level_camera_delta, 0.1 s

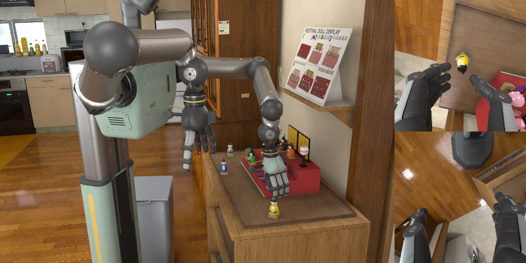R -15 358 900, 0 100 0, 36 0 93, 126, tips 0 -75 145, 23 74 147, 0 74 147, -23 74 147. L 265 613 1158, 12 99 -2, -30 5 95, 36, tips 0 28 145, 23 -26 147, 0 -26 147, -23 -26 147. Base. Camera 727, -1 30 95, 100 4 0

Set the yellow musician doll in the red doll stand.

R500500500500500500500 L498516504500500501501t500500500i500500500m500499500r500500500 B500500500
